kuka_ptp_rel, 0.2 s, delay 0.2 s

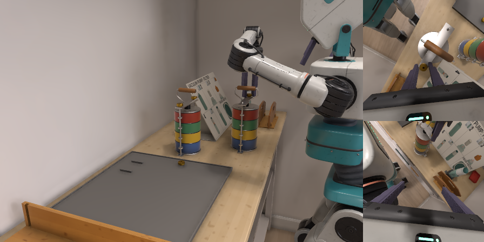R joints 127 76 -46 132 -35 115 26, 198 -265 1198, 34 20 -92, 78 -61 15, 128. L joints 110 1 -82 77 -72 102 -140, 415 -54 1087, 0 0 -100, 63 78 0, 34. Torso joints 344. Base. Camera -53 1204 1376, 53 -80 -30, -84 -55 -2

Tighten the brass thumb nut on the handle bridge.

L: PTP_REL {A1 1.16, A2 0.18, A3 -1.59, A4 0.06, A5 1.40, A6 -1.17, A7 20.78}
L: GRIP(33.3)
